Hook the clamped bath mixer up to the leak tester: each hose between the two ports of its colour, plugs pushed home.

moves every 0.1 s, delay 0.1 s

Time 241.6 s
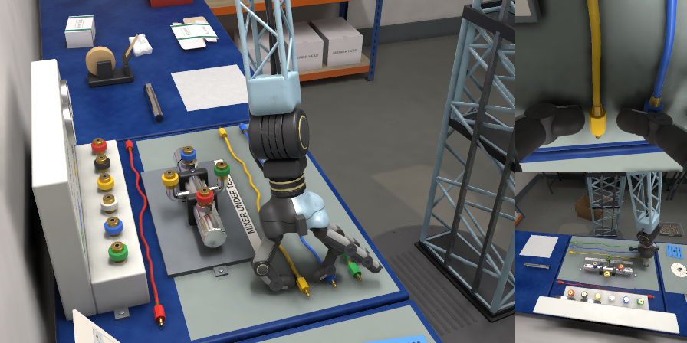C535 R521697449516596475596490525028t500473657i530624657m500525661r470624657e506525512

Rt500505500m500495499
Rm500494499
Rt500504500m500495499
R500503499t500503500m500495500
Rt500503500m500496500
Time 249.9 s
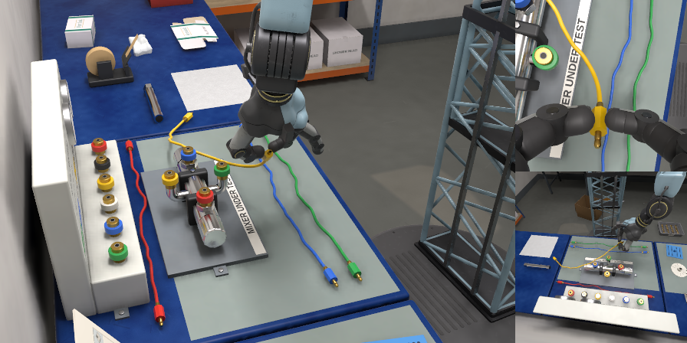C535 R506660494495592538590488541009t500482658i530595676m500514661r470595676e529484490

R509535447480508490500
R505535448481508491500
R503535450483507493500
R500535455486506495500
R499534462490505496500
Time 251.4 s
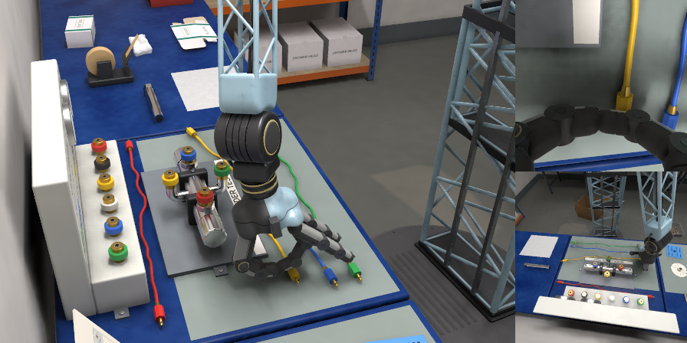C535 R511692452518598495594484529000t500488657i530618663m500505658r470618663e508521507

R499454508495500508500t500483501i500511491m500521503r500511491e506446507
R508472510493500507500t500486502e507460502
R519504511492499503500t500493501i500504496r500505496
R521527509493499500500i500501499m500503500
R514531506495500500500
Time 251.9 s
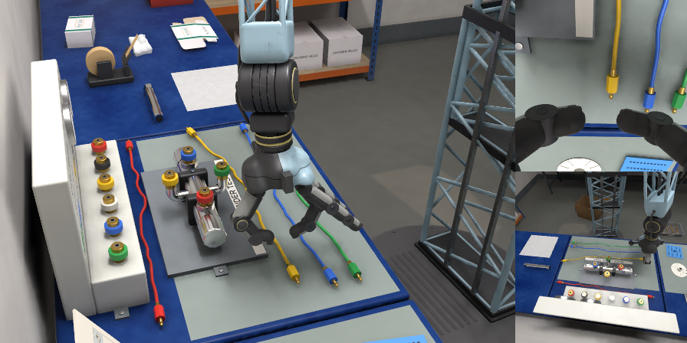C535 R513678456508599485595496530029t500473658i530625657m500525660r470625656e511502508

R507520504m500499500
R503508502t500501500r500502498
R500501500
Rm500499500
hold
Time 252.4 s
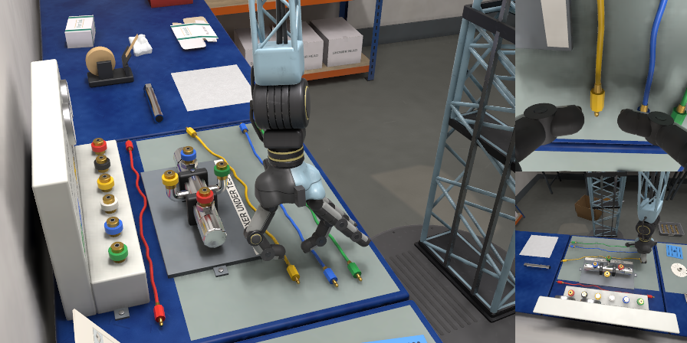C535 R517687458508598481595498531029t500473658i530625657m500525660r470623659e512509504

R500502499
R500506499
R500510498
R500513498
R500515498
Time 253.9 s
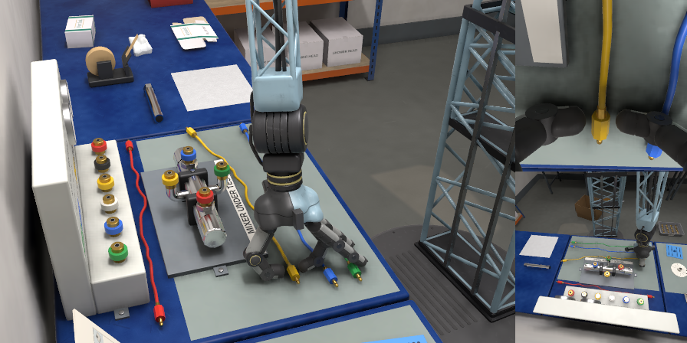C535 R516698456508598481595498531025t500474656i530625656m500522659r470622659e511519502

Rt500498502i500497503m500504502r500498502
Rt500495503i500501499m500509504r500508493
Rt500493504m500511505r500510491
Rt500493504i500501499r500506495
R500503500t500499503m500501502r500504496
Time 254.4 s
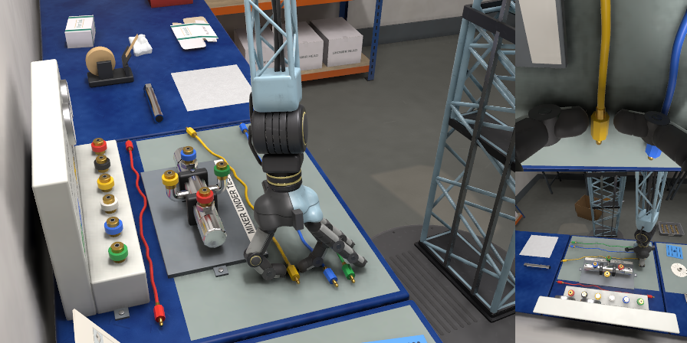C535 R517698456509598481595497531023t500476656i530625657m500522659r470621660e511520503

Rt500504502i500499500m500497501
hold
Rm500496501r500503497
Rt500503501m500496501
Ri500500501m500496501
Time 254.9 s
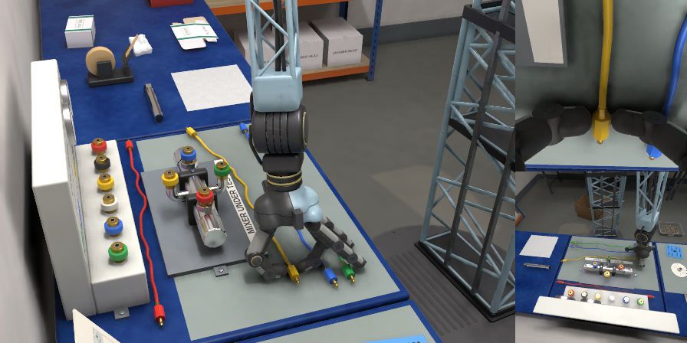C535 R516698456508598481595498531016t500479656i530625656m500519659r470621661e511519502

Rm500496501
Rt500501500i500498502m500495498r500503497
Rt500510495i500495505m500482490r500500499
Rt500517490i500493506m500471480r500497502
R501501501t500519489m500470478r500495504
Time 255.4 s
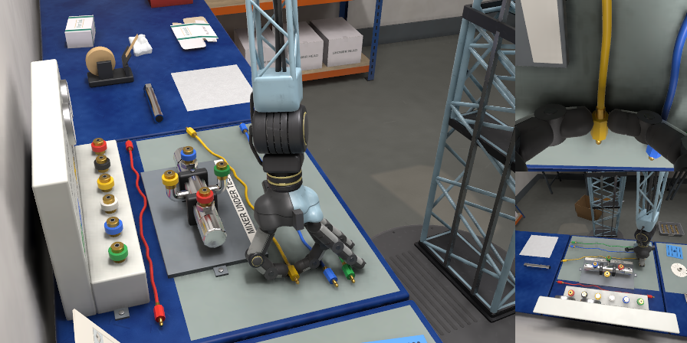C535 R516698456508598481595498531010t500481656i530625656m500515658r470618663e511519502

R500491502501500501500t500521489i500493506m500469478r500495504
R499479504503499502500i500493506r500496503
R499466506505498503500i500492506r500497502
R499456509508497503500t500517490i500492506m500471481r500496502
R497447512514495505500t500516491i500492506m500473483
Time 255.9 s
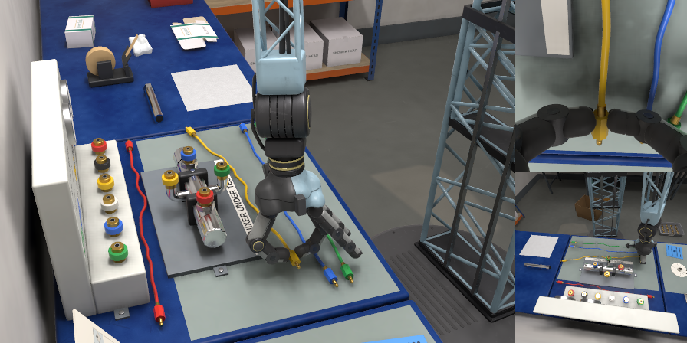C535 R516688458506599487595498532008t500483656i530615665m500515659r470609670e514510499

R495442516518494507500t500518489i500492505m500470479r500497502
R493440518521492508500t500520487i500492505m500468476r500494503
R488442521522491509500i500493504e540454478
R480446522522491510500i500493504r500497502
R473450523522491511500r500496502
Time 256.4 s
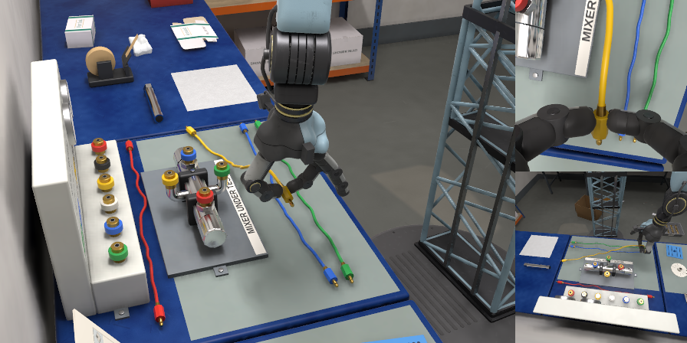C535 R510655470490597522589499545008t500483656i530603673m500515659r470602673e535478487

R465455524522491512500
R458460525521491512500i500497501r500499500
R451468525520491513500r500499500
R446475524519491513500i500497501r500498501
R443485522518491514500i500496501r500497501
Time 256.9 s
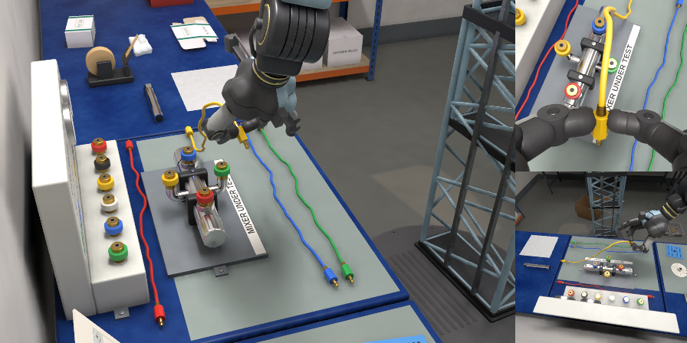C535 R490637482468582547582499558008t500483656i530598675m500515659r470598675e544473481

R440494522518491515500
R438503520517491515500r500498501
R438510517516491515500
R439518516515491516500e483561489
R441524513514491516500e469563505
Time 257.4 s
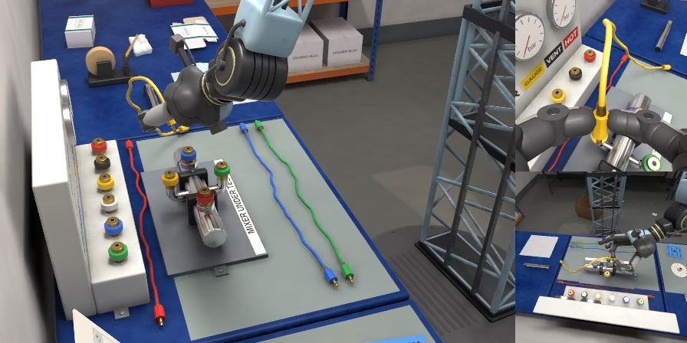C535 R455637493440551562571499570008t500483656i530594676m500515659r470595676e543497470

R445528512512492515500e473567506
R453530509510493513500
R462530505509494512500
R468532503507494510500
R475532504505495507500
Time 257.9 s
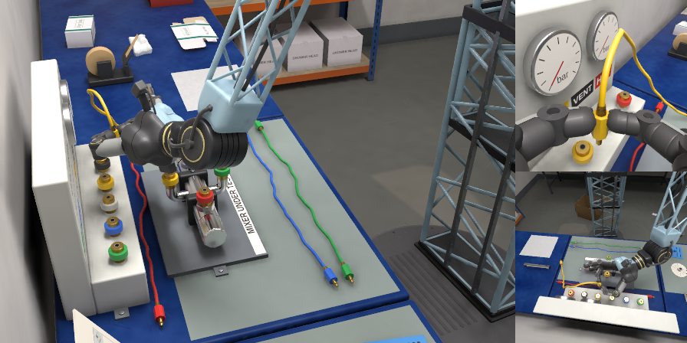C535 R432649496427528562564500576008t500483656i530594676m500515659r470595677e535525472

R484528503503497505500
R493519501
R498509500
hold
R500500501500499500500t500516490i500498501m500472481r500498501
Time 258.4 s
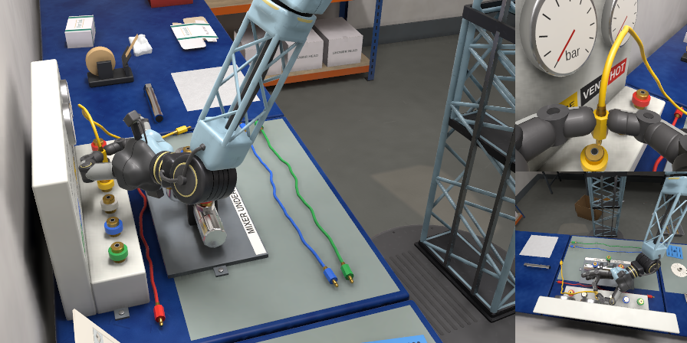C535 R426659497423521561562500578008t500483656i530594676m500515659r470595677e534544473

Rt500513492i500494503m500476485r500495502
R500500500t500510494i500493503m500481489r500495502
Rt500508496i500497501m500485492r500497501
Ri500502499r500500499
R500501499501500501500t500509495i500504498r500502499
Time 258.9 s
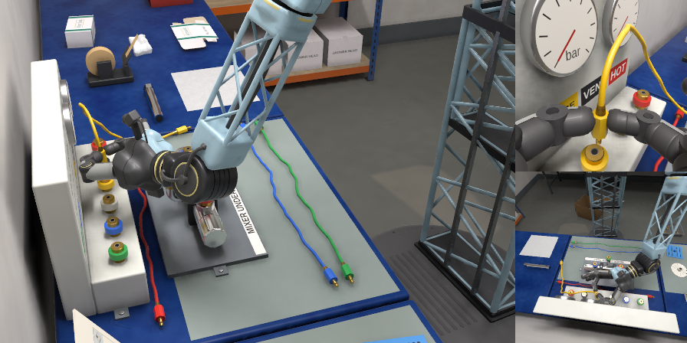C535 R426659497423521560561500579009t500482657i530588678m500514659r470590678e534544473

R499503498502500502500
R499505498503500503500i500503499r500503499
R499506498504500503500
R500506498
R500505499
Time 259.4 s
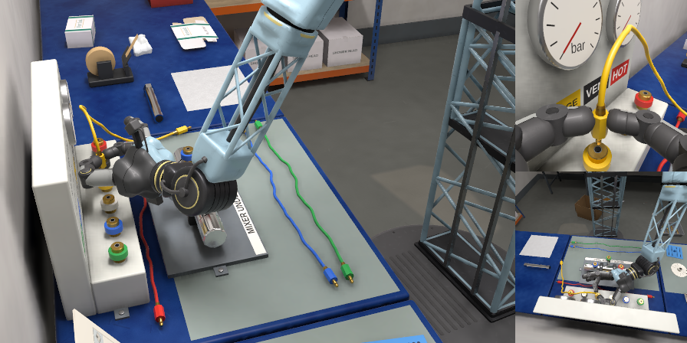C535 R426661496422515561562499579009t500482657i530593677m500514659r470593677e535550473

R500504500
R500505500
R500505500
R500505500
R500506501i500501500m500484491r500501499
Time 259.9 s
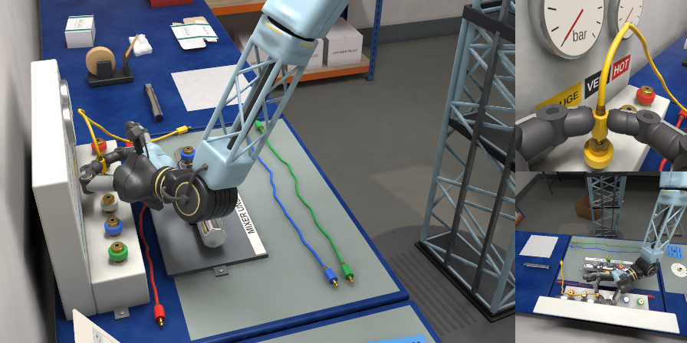C535 R426664496422515561562499579009t500482657i530593677m500514659r470593677e536554474

R500506501t500512493m500481489
R500507501t500514491m500477486
R500507501t500516490m500474483r500501500
R501507501t500518488m500471480
R501509501t500520487m500468477
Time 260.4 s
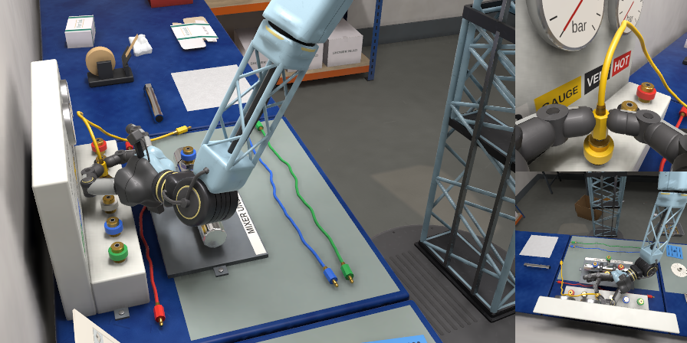C535 R426665496422515561561499579008t500483656i530595676m500514659r470595676e536556475

R501510501
R502511501m500468476
R501512502
R501511502
R501512502
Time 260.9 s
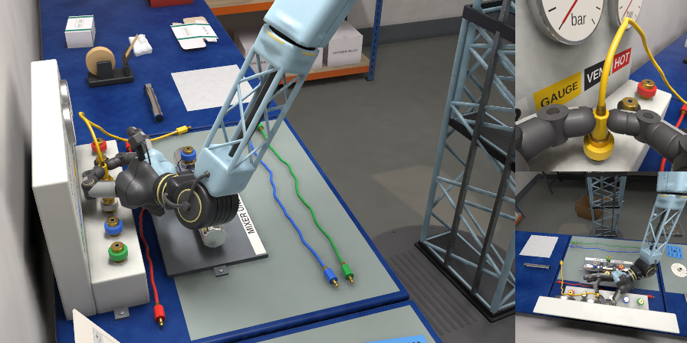C535 R426667496422515561561499579008t500483656i530595676m500514659r470595676e536558475

hold
hold
R500506501
R500502501t500515491m500474483e497498502
R500501501t500505497m500490495
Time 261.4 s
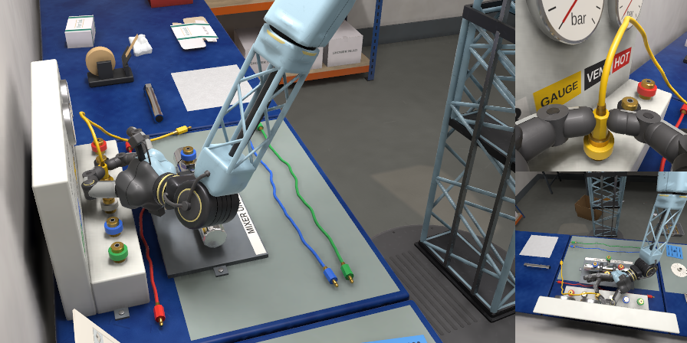C535 R426667496422515561561499579008t500483656i530595676m500514659r470595676e536558475

Rt500499500m500499500
Rm500500501
R499501501m500501500
Rt500499500
Rt500497499m500502499
Rt500494500i500510495m500505499r500510495
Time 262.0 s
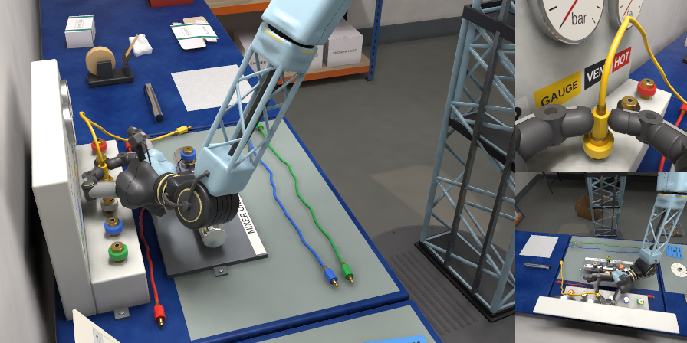C535 R426667496422515561561499579012t500481656i530595676m500517660r470595676e535557475

Rt500494501i500519490m500506500r500519490
Rt500497502i500519489m500504501r500522486
R502499499i500514490
R512494493500502498500t500498501i500509493m500503501r500509492
R523487487500506495500i500509492r500511491
